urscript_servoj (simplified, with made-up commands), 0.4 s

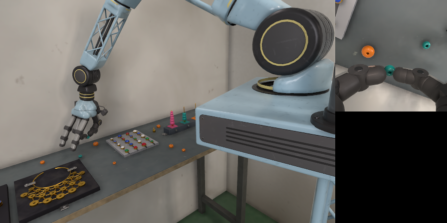R joints 4 55 17 92 -20 26 -82, 819 118 64, 15 10 -98, -24 97 6, 8, tips 0 -19 158, 30 106 171, 0 13 161, -30 105 171. Torso joints 610. Base. Camera -55 582 457, 62 -72 -31, -77 -63 -7
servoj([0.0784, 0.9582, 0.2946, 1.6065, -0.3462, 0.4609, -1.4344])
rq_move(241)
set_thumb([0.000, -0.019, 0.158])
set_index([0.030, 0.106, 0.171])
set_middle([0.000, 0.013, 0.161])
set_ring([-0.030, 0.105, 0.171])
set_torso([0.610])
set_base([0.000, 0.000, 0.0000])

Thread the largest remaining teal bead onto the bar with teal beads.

servoj([0.2910, 0.8681, 0.3785, 1.7717, -0.3930, 0.4386, -1.6307])
rq_move(255)
set_thumb([0.000, -0.015, 0.156])
set_index([0.030, 0.101, 0.174])
set_middle([0.000, 0.006, 0.157])
set_ring([-0.030, 0.096, 0.176])
set_base([0.000, 0.000, 0.0001])
